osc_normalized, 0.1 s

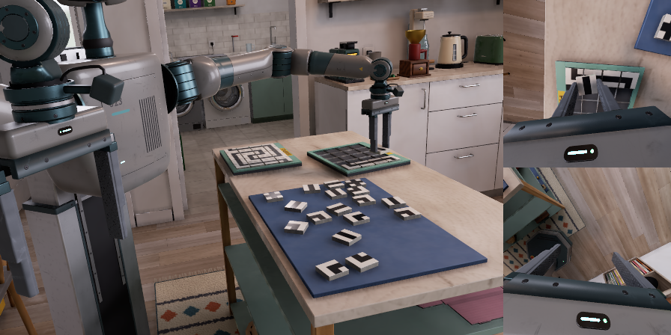R 397 -450 259, 0 0 -100, 0 -100 0, 128. L 509 726 69, 1 0 -100, -51 -86 0, 47. Base. Camera 817 -776 509, -45 84 -31, 89 45 -7

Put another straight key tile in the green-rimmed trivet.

[0.000, 0.002, 0.001, 0.000, 0.000, 0.000, -1.00, -0.049, 0.106, -0.020, -0.002, 0.005, -0.065, 0.42, 0.000, 0.000, 0.000]
